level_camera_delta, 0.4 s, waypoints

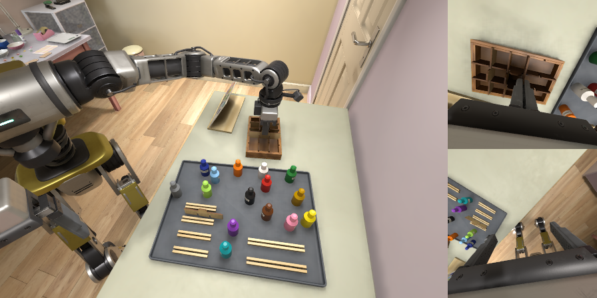R -268 293 69, 0 100 0, -79 0 -62, 110. L 124 498 515, 0 100 0, -14 0 -99, 2. Base. Camera 560, -3 75 66, 100 4 0

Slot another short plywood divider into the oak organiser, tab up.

L500505500500500500498 B500500500
